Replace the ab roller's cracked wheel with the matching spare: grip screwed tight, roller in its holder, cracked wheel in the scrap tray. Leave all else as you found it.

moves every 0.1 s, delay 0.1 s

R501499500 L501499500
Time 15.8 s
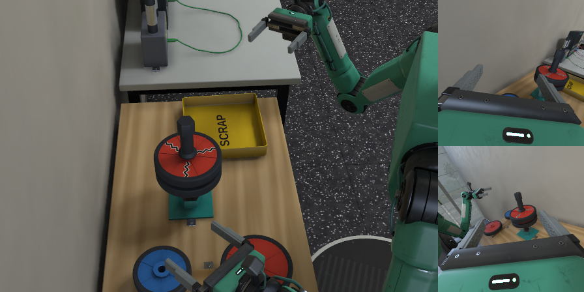C547 R532693523442507419419511558110e611769561 L486702378426507566567510574110e583772341

R501497500 L501497500
R501493500e500494500 L501493500e499494500
R502488500e501488499 L502487500e500488501
R502482501e501483499 L502482500e501482501
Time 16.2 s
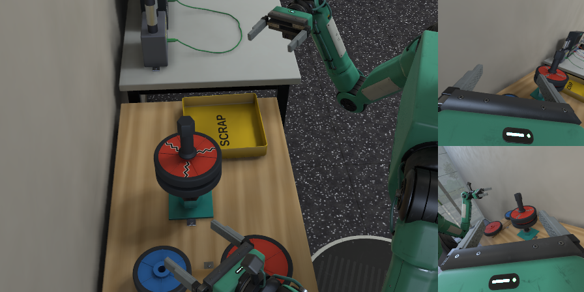C547 R532690523442507419419511558110e611767561 L486699378426507566567510574110e582770341

R502478501e499479500 L502478501e499479499
R501473500e496476502 L501473501e496476497
R501473500e497476502 L501473500e496476498
R501475500e498477501 L501475500e497477499
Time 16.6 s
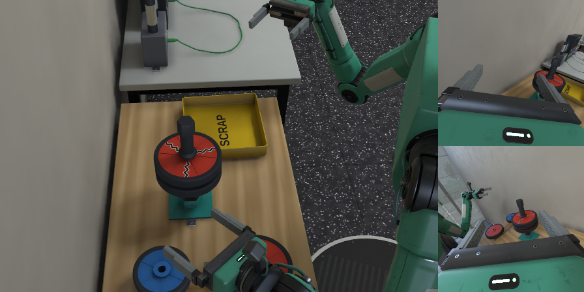C547 R532680523442507419419511558110e610757562 L486689378426507566567510574110e581760340

R501479500e501479500 L501478500e500479500
R501480500e501480499 L502479500e500479500
R502479501e500479500 L502478500e500479500
R502478501e499479500 L501477500e499479500
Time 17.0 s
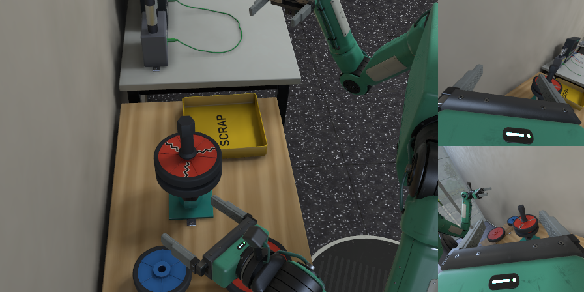C547 R532671523442507419419511558110e610748562 L486680378426507566567510574110e581751340

R501479500e500479499 L501479501e500479501
R501479500e500479499 L501479501e501479501
R502479500e500479500 L502479500e500479501
R502478500e500479500 L502478500e499479500
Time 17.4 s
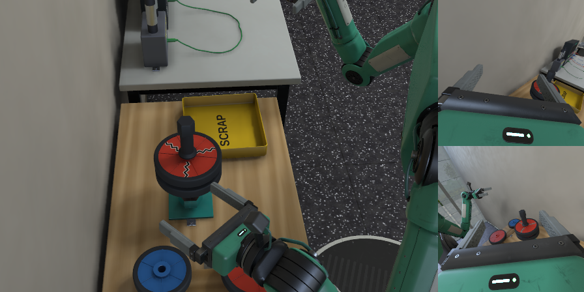C547 R532662523442507419419511558110e610739562 L486671378426507566567510574110e581742340

R501477500e499479500 L501477500e499479500
R501478500e499479500 L501478500e499478500
R501478500e500479500 L501478500e499479500
R502478501e500479500 L502478500e500479500
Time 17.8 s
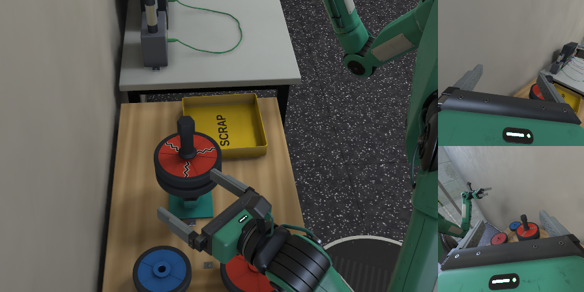C547 R532653523442507419419511558110e610730562 L486661378426507566567510574110e581733340

R502480501e501480499 L502479500e500480501
R502484500e503482497 L502483500e503481503
R501489500e504487496 L501488501e504486503
R501494500
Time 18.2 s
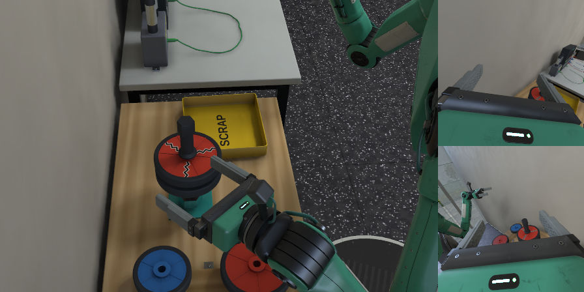C547 R532646523442507419419511558110e611722561 L486655378426508566567510574110e583725341

L501498500
hold
hold
hold
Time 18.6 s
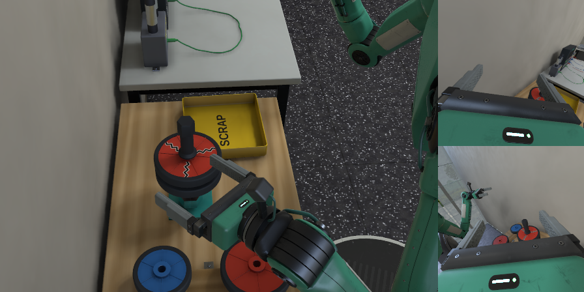C547 R532646523442507419419511558110e611722561 L486655378426508566567510574110e583725341

R499501497500501498460
R495505492499501494500
R489510486499502489500
R485515481499503486500
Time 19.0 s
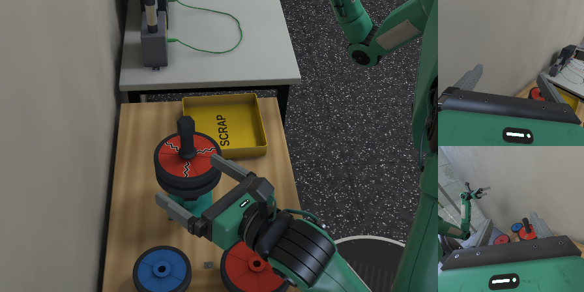C547 R529648520442511419422518559070e610721561 L486654378426507566567510574110e583725341

R483517478499503483500
R482518477499503482500
R482517477499504482500e483495495
R482518477500505483500e482495493
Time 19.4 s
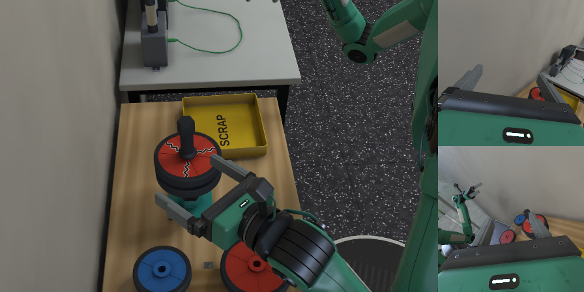C547 R521656510442525422432539562070e605719561 L486654378426507566567510574110e583725341

R483517478501505483500e481494494
R484517479501506483500
R484516480501506483500
R485516481502506483500
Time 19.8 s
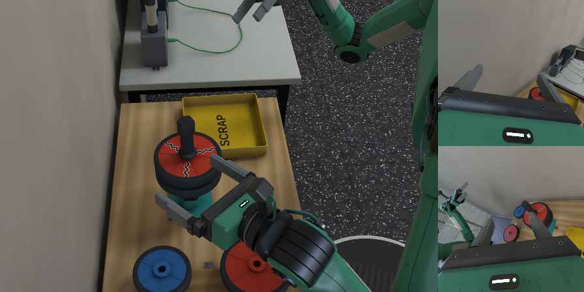C547 R513664501445540427449553567070e597716558 L486654378426507566567510574110e583725341

R485516481503507483500
R485516481504507484500
R486515482504507484500
R487515483505508484500
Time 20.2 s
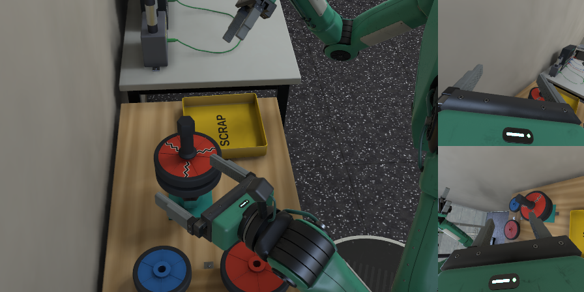C547 R505671492450556434471560574070e587712555 L486654378426507566567510574110e583725341

R487515484505508485500
R487514484506508485500e476489484
R488514484506508485500
R488513484507509486500
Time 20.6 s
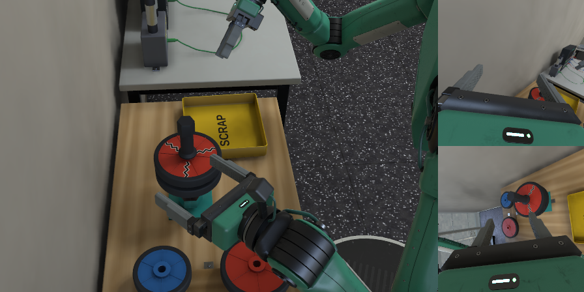C547 R499678485457572445494558581070e576707549 L486654378426507566567510574110e583725341

R488513485507509487500e477481492
R488513485507509487500e477475498
R489513486508510487500e477472499
R489512487508510488500e477471496
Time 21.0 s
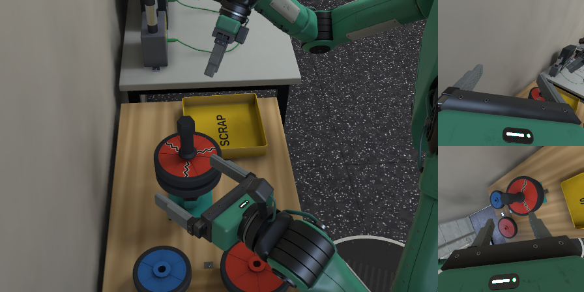C547 R493684478466585459516548586070e567697546 L486654378426507566567510574110e583725341

R490512487509510488500e478471494
R490512487509511488500e477469491
R489512487510511489500e478469488
R489512487510510489500e478469484
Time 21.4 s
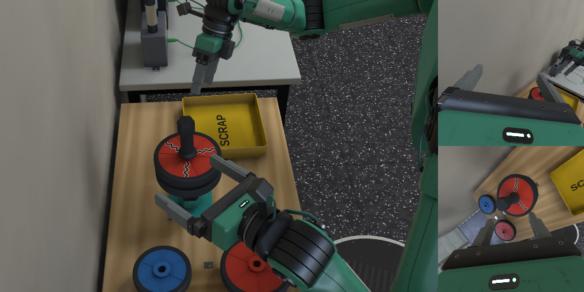C547 R488690472478594476537531587070e557685543 L486654377426507566567510574110e583725341

R490511487510510489500e479469480
R491510487510511489500e480469477
R491509487509510489500e482469475
R492509489508509490500e484471474
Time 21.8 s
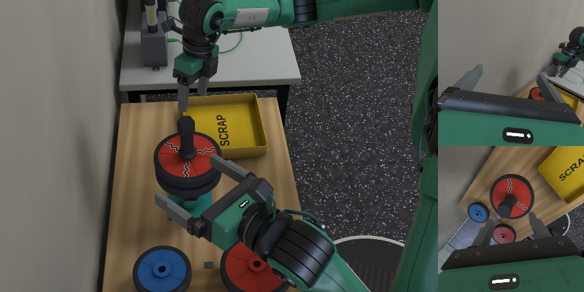C547 R483695467492599493554510584070e549671534 L486654377426507566567510574110e583725341

R494506492507507493500e489477478
R497504495505509496500e492482485
R499501498502525498500e494479496
R501499500500541500500e496479504
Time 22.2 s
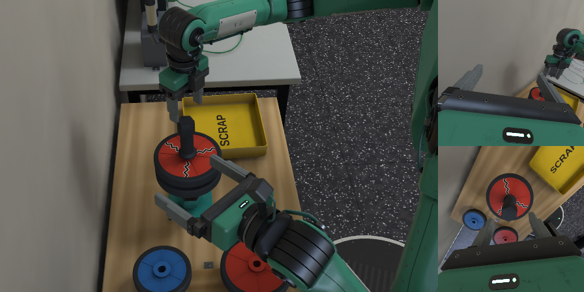C547 R481697464500600501571500571070e545662528 L486655377426507566567509574110e583725341

R501498501499532500500e498485504
hold
R501499501500502500500
hold
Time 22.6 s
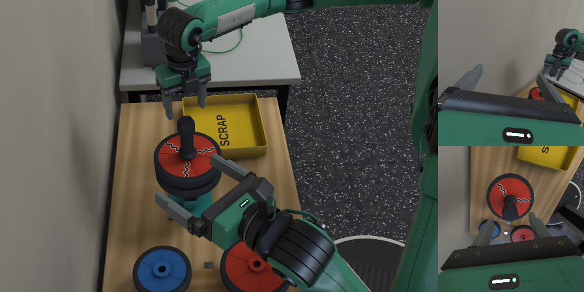C547 R481697464500600500588500548070e545658530 L486654378426507566567510574110e583725341

hold
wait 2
R503498501
R504498501
hold
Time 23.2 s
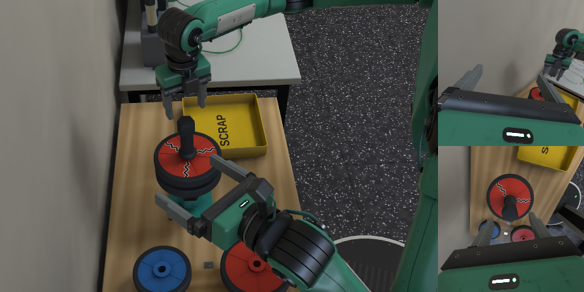C547 R481697464500600500588500548070e545659530 L486654378426507566567510574110e583725341

hold
hold
R501505501500498500488
R500511500500496500500
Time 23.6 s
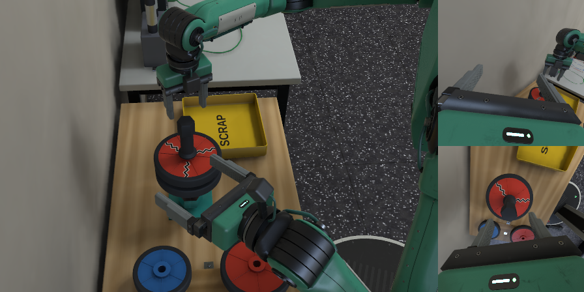C547 R481698464500600500587500549061e545659530 L486654377426507566567510574110e583725341

R500518499500495500500
R500523499500494500500
R501525500
R502523500
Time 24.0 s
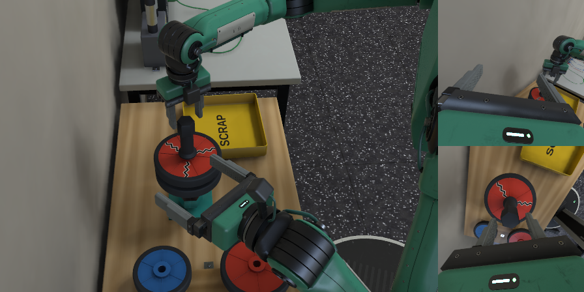C547 R481707463500600501584499555058e546663529 L486654377426507566567510574110e583725341

R502518501
R502514501
R501508501
hold
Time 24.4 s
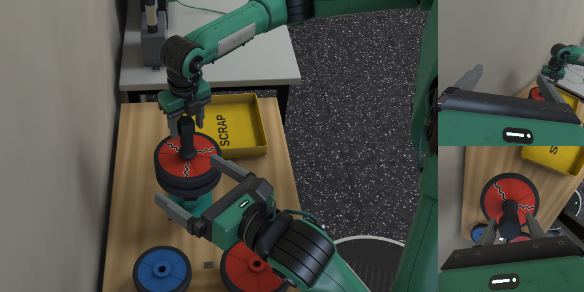C547 R481714464500600501584499555058e546666529 L486654378426507566567510574110e583725341

hold
R502498500500499501460
R502498501500499501460
R502499501500500500460
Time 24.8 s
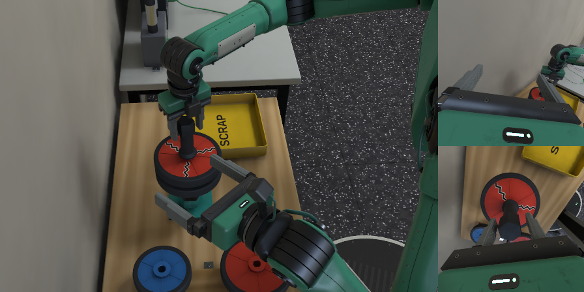C547 R481714463499600501583500555036e546666529 L486654377426507566567510574110e583725341

R501499501500500500464
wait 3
R502499501
hold
hold
R502499501499489500500
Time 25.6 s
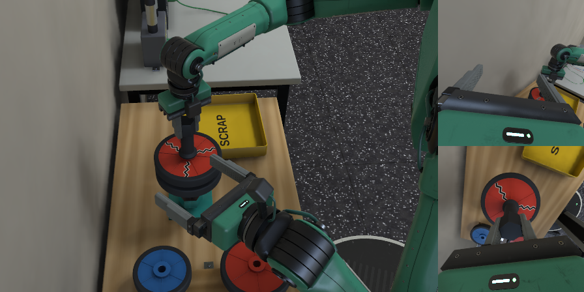C547 R481714463500600501583500555035e546666529 L486654378426507566567510574110e583725341

R501499501500475500500
R502499501500460500500
R502499501500449499500
R502499501500445499500
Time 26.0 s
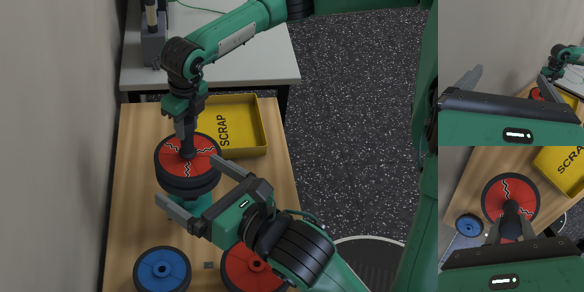C547 R480714463499600500545500590035e546664530 L486654377426507566567510574110e583725341

R502499501500444499500
R502499501500444499500
R502499501500444499500
R502499501500445499500
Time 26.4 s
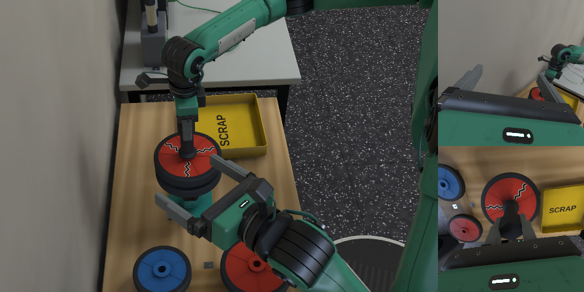C547 R480714463499600500474500597035e546661531 L486654377426507566567510574110e583725341

R503499501500444498500
R503499501501444498500e499497496
R503499501501444499500
R503498501501444499500
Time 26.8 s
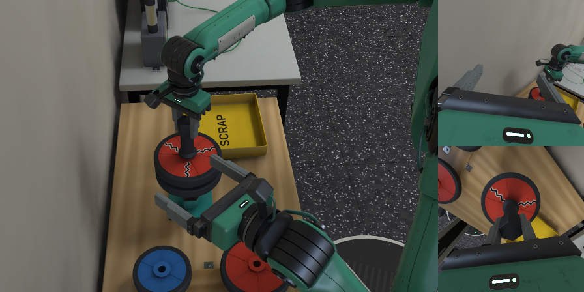C547 R480713463499600499408499538035e545659532 L486655377426507566567509574110e583725341

R502498502501444498500
R502498502501444499500
R503498502501444499500
R502498502502444499500
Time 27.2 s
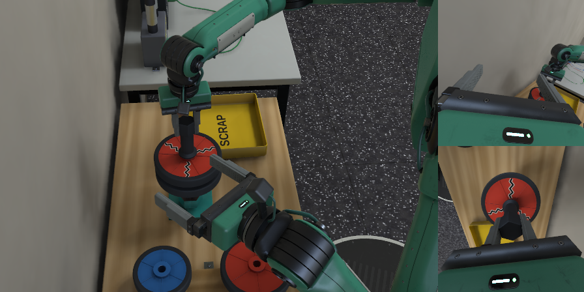C547 R480713463499600498409499459035e545656532 L486654377426507566567510574110e583725341

R502498501502444499500
R502498502502445499500
R502498502501445500500
R502498502501444500500
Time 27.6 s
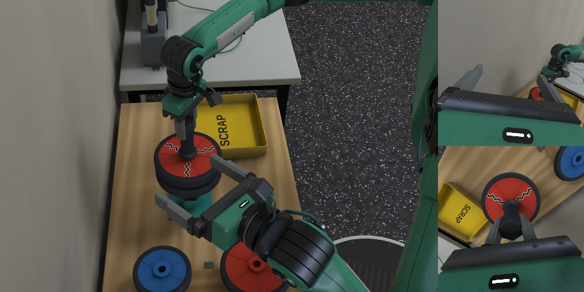C547 R480713463500600499467499405035e545654532 L486654377426507566567510574110e583725341

R502498502502444500500e499498495
R502498501501444500500
R502498502501448500500
R502498501501467500500
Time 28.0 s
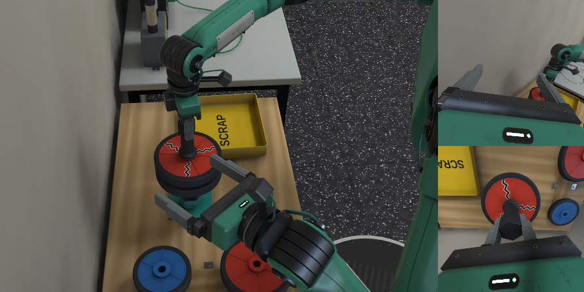C547 R481713463500600499545499411035e544653532 L486654377426507566567510574110e583725341

R501498501501487500500
hold
hold
R502498501501500500517
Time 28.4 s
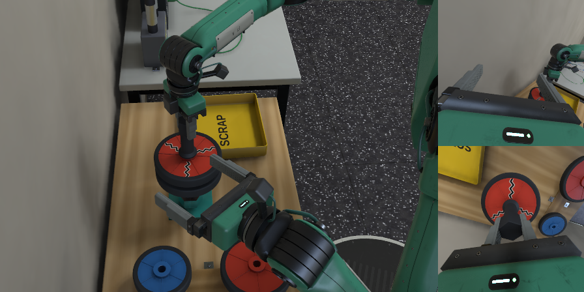C547 R480713463500600499555499417035e544653532 L486654377426507566567510574110e583725341

hold
R502498501
hold
R501499501500504500500
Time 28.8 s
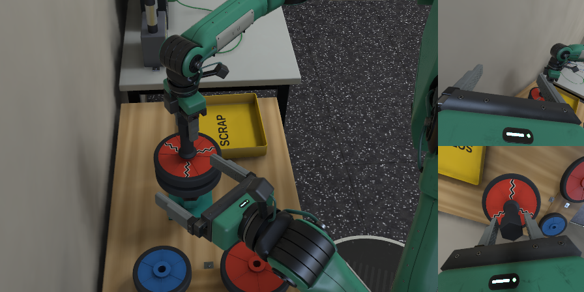C547 R481713463501600500555500417052e544653532 L486654378426507566567510574110e583725341

R501499501500523500500
R502499500500543501500
R502500500500552501500
R502500501500554500500
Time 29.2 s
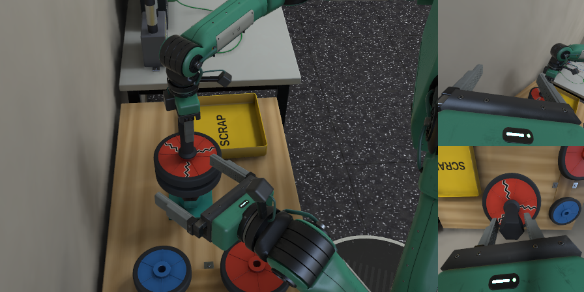C547 R481713463500600500516500401052e544653532 L486654378426507566567510574110e583725341

R502499501500555500500
R501499501500555500500e500507497
R501499501500555500500
R502499500500555500500
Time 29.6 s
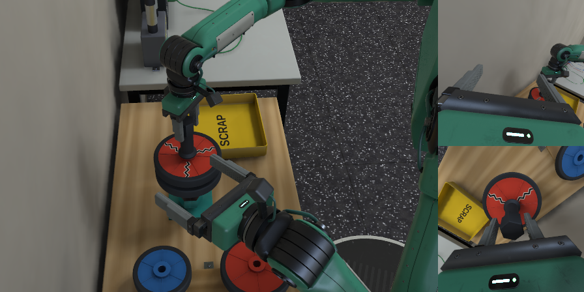C547 R481713464501600500440500420052e545655532 L486655377426507566567509574110e583725341

R502499500500554501500
R502499500500554501500
R501499501500555500500
R501499501500555500500
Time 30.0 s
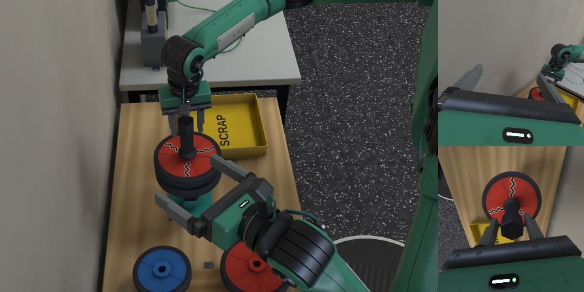C547 R481713463500600500400500498052e545657532 L486654378426507566567510574110e583725341

R501499501500554500500
R502499501500555500500
R502499501500555500500e501508497
R501499500501555500500
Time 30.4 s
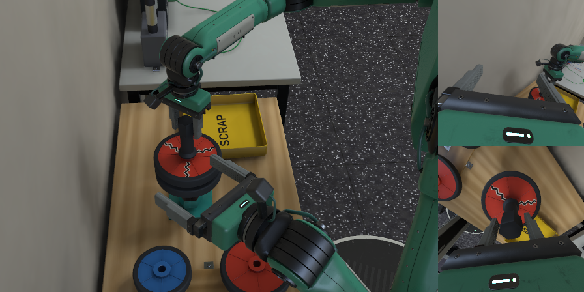C547 R481713463500600499429501570052e545659531 L486654377426507566567510574110e583725341

R501500500501555500500
R502499500500555501500
R502499501500555501500
R501499502500555500500
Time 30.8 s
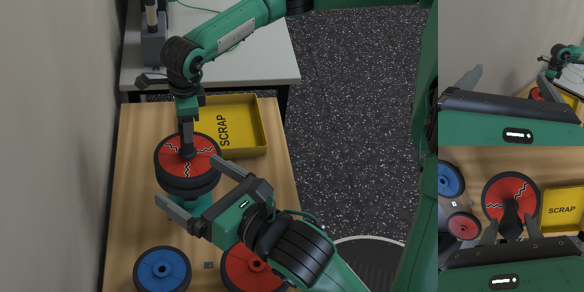C547 R481713463500600500502500600052e546661531 L486654377426507566567509574110e583725341

R501499501500554500500
R501499500501555500500e502509495
R502500500501555500500
R502500501500554501500
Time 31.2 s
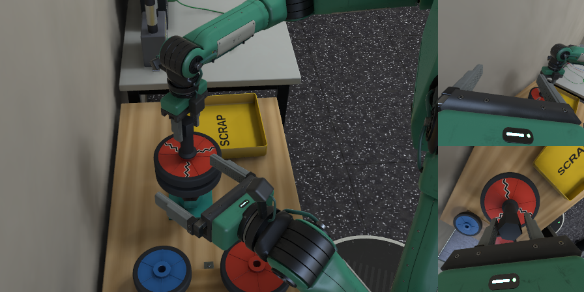C547 R480713463500600500573500568052e546665530 L486654377426507566567509574110e583725341

R502499501500555501500
R501498501500551500500
R501499501500532500500
R501500501500512500500
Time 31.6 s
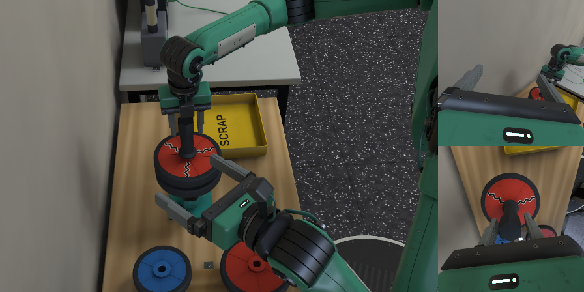C547 R480713463500600500600500508052e547667529 L486654378426507566567510574110e583725341

hold
R502499500500500500460
R502498500500500500460
R502498501500500500460
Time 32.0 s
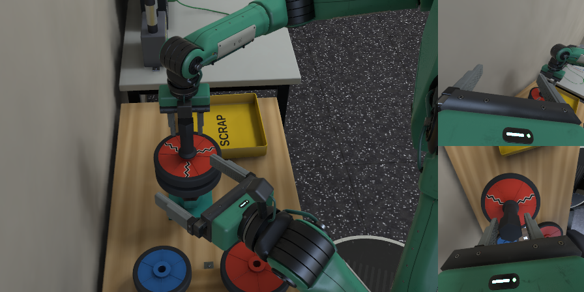C547 R481714463500600500600500505036e547668529 L486654378426507566567510574110e583725341

R502499501500499500465
R502499501500497500500
R502499501500486500500
R502498501500473500500
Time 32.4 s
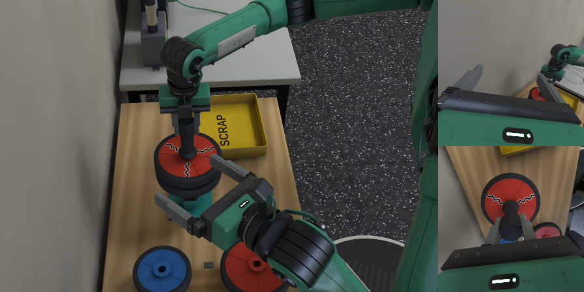C547 R481714463500600500600500509035e547667529 L486654377426507566567510574110e583725341

R501498501500458500500
R501498501500448500500
R502498501500444500500
R502498501500444500500e499495500
